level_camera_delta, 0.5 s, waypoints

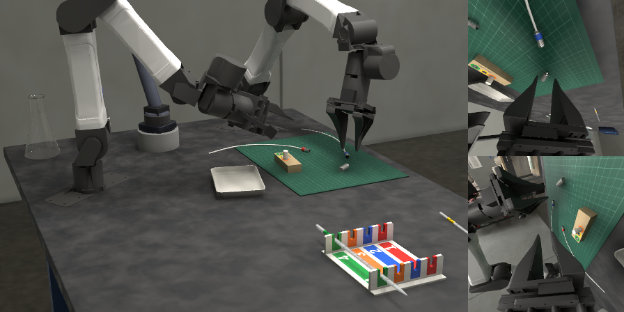R 102 472 1601, 74 39 55, -33 92 -21, 23. L 244 534 1638, -21 93 -30, 89 5 -45, 30. Camera 581, -1 32 95, 100 2 0

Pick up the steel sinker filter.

R482486530491483480500 L489503483495513499500
